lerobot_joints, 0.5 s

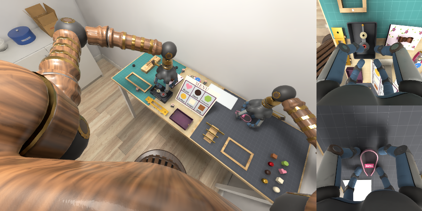R joints 76 62 -98 103 61 -89 -83, 595 -446 19, 0 0 -100, -38 93 0, 79, tips 0 -49 179, 49 0 179, 0 49 179, -49 0 179. L joints 41 85 -107 111 79 -76 -86, 610 139 104, 0 0 -100, 92 39 0, 49, tips 0 34 179, 34 0 179, 0 -35 179, -34 0 179. Torso joints 417. Camera 98 19 791, 44 15 -88, 32 -95 0
{"right_j1.pos": 76.3, "right_j2.pos": 62.4, "right_j3.pos": -98.1, "right_j4.pos": 103.4, "right_j5.pos": 60.9, "right_j6.pos": -89.1, "right_j7.pos": -82.9, "right_grip.pos": 41, "right_thumb_x.pos": 0.0, "right_thumb_y.pos": -49.3, "right_thumb_z.pos": 178.8, "right_index_x.pos": 49.5, "right_index_y.pos": 0.1, "right_index_z.pos": 178.9, "right_middle_x.pos": -0.3, "right_middle_y.pos": 49.5, "right_middle_z.pos": 178.7, "right_ring_x.pos": -49.4, "right_ring_y.pos": -0.3, "right_ring_z.pos": 178.9, "left_j1.pos": 41.4, "left_j2.pos": 85.3, "left_j3.pos": -106.7, "left_j4.pos": 110.9, "left_j5.pos": 79.1, "left_j6.pos": -76.2, "left_j7.pos": -85.6, "left_grip.pos": 25, "left_thumb_x.pos": 0.0, "left_thumb_y.pos": 33.9, "left_thumb_z.pos": 178.8, "left_index_x.pos": 34.1, "left_index_y.pos": 0.0, "left_index_z.pos": 178.9, "left_middle_x.pos": 0.0, "left_middle_y.pos": -34.8, "left_middle_z.pos": 178.8, "left_ring_x.pos": -34.5, "left_ring_y.pos": 0.1, "left_ring_z.pos": 179.3, "t1.pos": 417.3}

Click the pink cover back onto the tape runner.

{"right_j1.pos": 76.3, "right_j2.pos": 62.4, "right_j3.pos": -98.1, "right_j4.pos": 103.4, "right_j5.pos": 60.9, "right_j6.pos": -89.2, "right_j7.pos": -82.9, "right_grip.pos": 26, "right_thumb_x.pos": 0.0, "right_thumb_y.pos": -40.4, "right_thumb_z.pos": 178.8, "right_index_x.pos": 38.7, "right_index_y.pos": 0.2, "right_index_z.pos": 178.6, "right_middle_x.pos": -0.3, "right_middle_y.pos": 39.1, "right_middle_z.pos": 178.4, "right_ring_x.pos": -38.4, "right_ring_y.pos": -0.3, "right_ring_z.pos": 178.5, "left_j1.pos": 41.4, "left_j2.pos": 85.3, "left_j3.pos": -106.7, "left_j4.pos": 110.9, "left_j5.pos": 79.1, "left_j6.pos": -76.2, "left_j7.pos": -85.6, "left_grip.pos": 25, "left_thumb_x.pos": 0.0, "left_thumb_y.pos": 33.2, "left_thumb_z.pos": 178.9, "left_index_x.pos": 34.3, "left_index_y.pos": 0.0, "left_index_z.pos": 178.9, "left_middle_x.pos": 0.7, "left_middle_y.pos": -34.8, "left_middle_z.pos": 178.8, "left_ring_x.pos": -34.5, "left_ring_y.pos": 0.4, "left_ring_z.pos": 179.2, "t1.pos": 417.3}
